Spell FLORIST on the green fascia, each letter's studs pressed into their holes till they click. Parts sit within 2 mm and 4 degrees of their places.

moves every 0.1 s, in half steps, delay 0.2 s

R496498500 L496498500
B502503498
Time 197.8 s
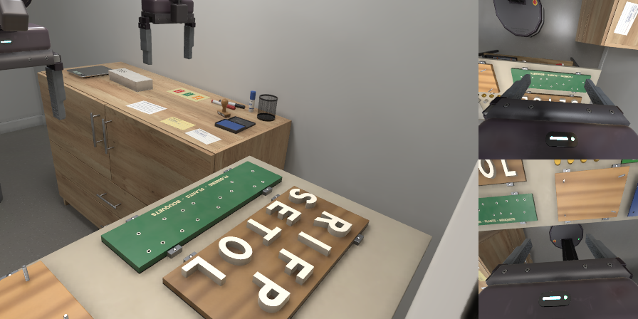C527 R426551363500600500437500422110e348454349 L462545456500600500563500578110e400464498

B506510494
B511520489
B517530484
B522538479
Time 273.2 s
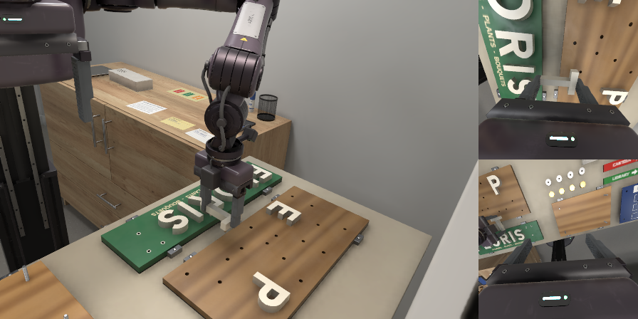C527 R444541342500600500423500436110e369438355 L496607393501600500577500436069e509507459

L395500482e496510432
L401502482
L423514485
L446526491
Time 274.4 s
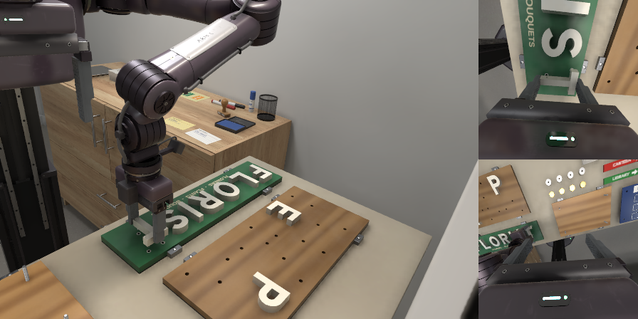C527 R444541342500600500423500436110e369439355 L463613387500600500577500436069e507514436

L496510500
L498508500
L498508500
L498508500
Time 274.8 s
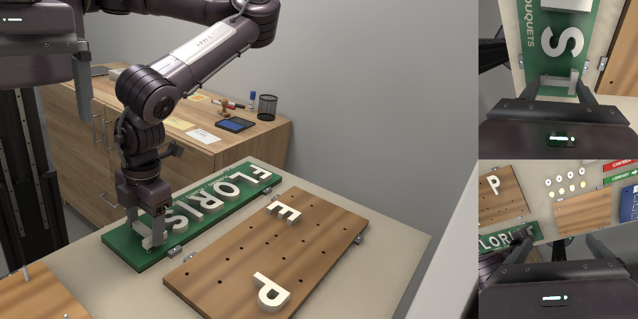C527 R444541342500600500423500436110e369439355 L462615386500600500577500436069e507515435

hold
hold
hold
L496504500
L496510500
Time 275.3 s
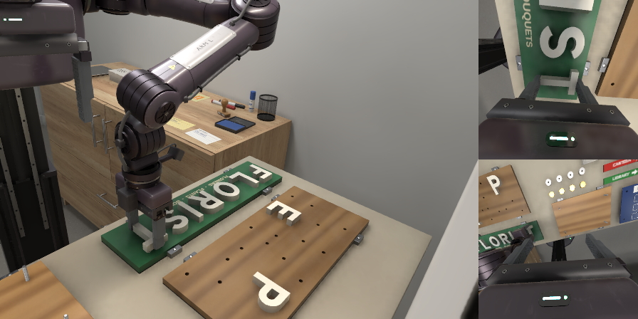C527 R444541342500600500423500436110e369439355 L463617387500600500577500436069e507516435

L498516500
L498520500
L498524500
L498528500
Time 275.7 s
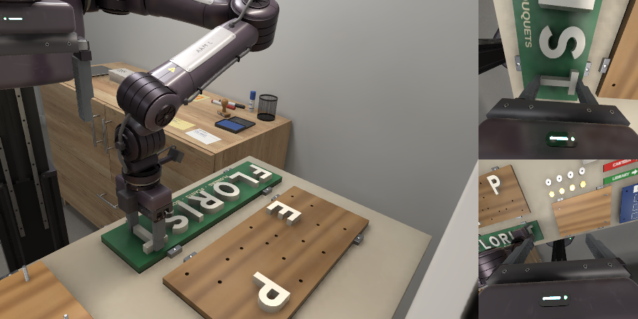C527 R444541342500600500423500436110e369439355 L463618386501600500577500436069e507517435

hold
hold
L496516500
L496506500
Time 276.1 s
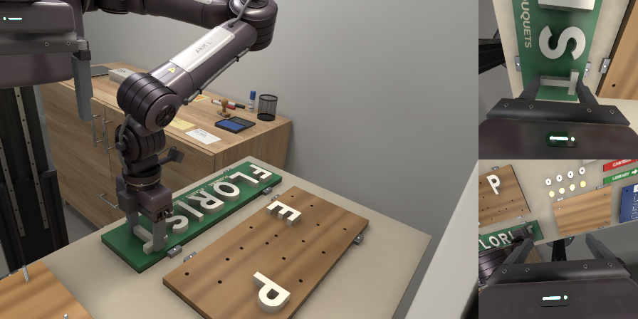C527 R443541342500600500423500436110e370439355 L463618387501600500577500436069e507517435

L496500500
L496496500e500492498
hold
hold
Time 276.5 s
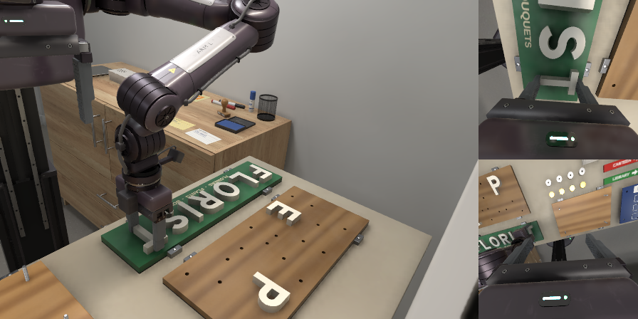C527 R444542341500600500423500436110e369439355 L463618387501600500577500436069e507517435

hold
hold
L496498500
L496500500500500500515
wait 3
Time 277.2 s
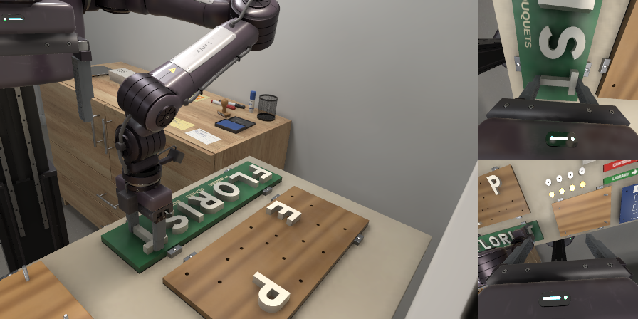C527 R444541342500600500423500436110e369438355 L463618387500600500577500436069e507516435

hold
hold
L498496502
L498478502
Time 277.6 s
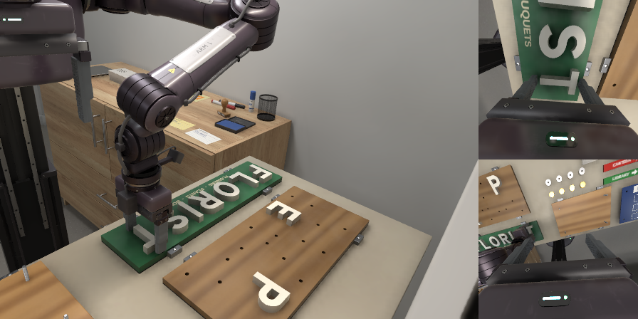C527 R444541342500600500423500436110e369439355 L462618386500600500577500436084e507516435

L500456498
L513444489
L529442476
L547448459
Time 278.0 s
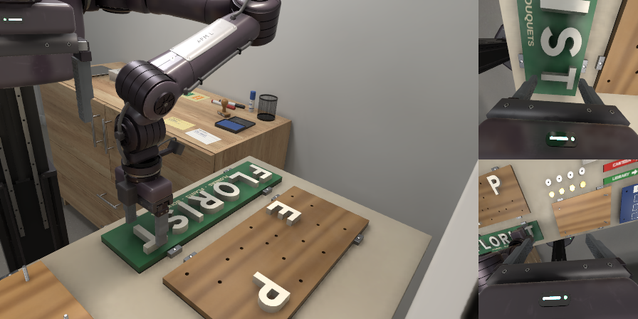C527 R444541342500600500423500436110e369439355 L463612386500600500577500436084e507514436

Re504502498 L559458449e499458488
L555468451e495452480
L544474461
L528482476
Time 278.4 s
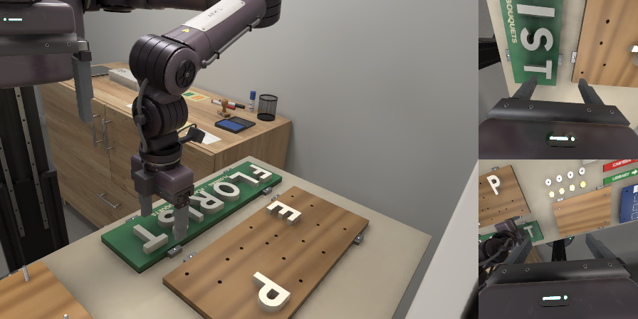C527 R444541342500600500423500436110e369439355 L475601377500600500577500436084e508506436

L515488487
L504492494
hold
L498500500
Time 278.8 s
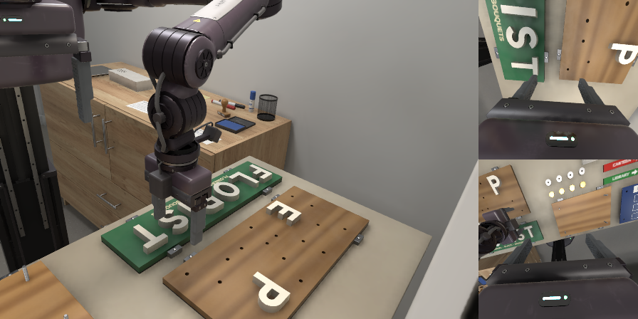C527 R444541342500600500423500436110e369438355 L481598371500600500577500436084e507502434

hold
hold
hold
hold
